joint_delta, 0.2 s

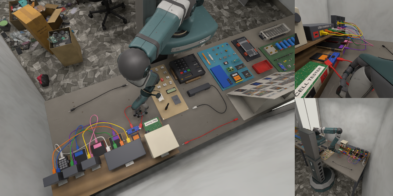R joints 54 81 131 -83 53, 304 -271 825, 62 -4 -78, -6 -100 0, 0, tips 18 37 105, 20 48 106, 7 45 63. Torso joints 800. Base. Camera 520 -355 1690, -33 18 -93, 40 92 3

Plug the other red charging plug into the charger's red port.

R555463536535441500t501509495i502492494m500500500 B500500500
